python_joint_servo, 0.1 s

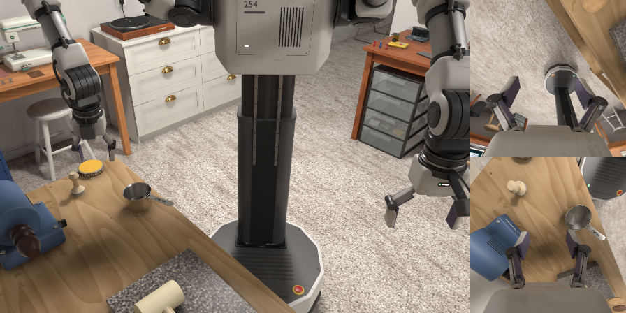R joints 140 55 123 -88 -46 32, 377 -460 179, -9 -8 -99, -23 97 -6, 67. L joints 119 0 68 0 -51 0, 679 247 260, 0 0 -100, 0 -100 0, 96. Torso joints 845. Camera 1194 -53 743, -83 -4 -56, -5 100 0
right.servo_j([2.436, 0.957, 2.142, -1.539, -0.795, 0.557])
right.gripper.move(0.067)
left.servo_j([2.077, 0.002, 1.185, -0.003, -0.890, 0.000])
left.gripper.move(0.096)
torso.move(0.845)

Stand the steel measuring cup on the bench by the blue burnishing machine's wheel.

right.servo_j([2.255, 0.593, 2.166, -1.466, -0.591, 0.519])
right.gripper.move(0.055)
left.servo_j([2.081, 0.001, 1.190, -0.001, -0.889, 0.000])
